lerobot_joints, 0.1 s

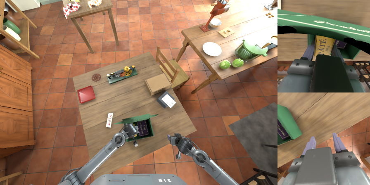R joints -41 44 -22 122 -10 -57 57, 182 -263 137, 21 0 -98, 1 -100 0, 60. L joints -14 15 -44 106 -6 -85 63, 225 52 124, 0 0 -100, 20 -98 0, 56. Torso joints 660. Base. Head 0 69. Camera 216 0 987, 36 0 -93, 0 -100 0
{"right_j1.pos": -40.5, "right_j2.pos": 44.3, "right_j3.pos": -21.9, "right_j4.pos": 122.0, "right_j5.pos": -10.3, "right_j6.pos": -57.2, "right_j7.pos": 56.5, "right_grip.pos": 64, "left_j1.pos": -13.9, "left_j2.pos": 14.9, "left_j3.pos": -44.1, "left_j4.pos": 105.6, "left_j5.pos": -5.6, "left_j6.pos": -85.3, "left_j7.pos": 63.0, "left_grip.pos": 59, "t1.pos": 659.6, "forward.pos": 0.0, "left.pos": 0.0, "turn_left.pos": 0.0, "pan.pos": -0.1, "tilt.pos": 68.7}

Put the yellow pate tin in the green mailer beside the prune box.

{"right_j1.pos": -40.5, "right_j2.pos": 44.3, "right_j3.pos": -21.9, "right_j4.pos": 122.0, "right_j5.pos": -10.4, "right_j6.pos": -57.2, "right_j7.pos": 56.5, "right_grip.pos": 64, "left_j1.pos": -14.2, "left_j2.pos": 14.7, "left_j3.pos": -43.4, "left_j4.pos": 104.8, "left_j5.pos": -5.7, "left_j6.pos": -84.2, "left_j7.pos": 62.7, "left_grip.pos": 56, "t1.pos": 659.5, "forward.pos": 0.0, "left.pos": -0.1, "turn_left.pos": 0.0, "pan.pos": 0.1, "tilt.pos": 68.7}
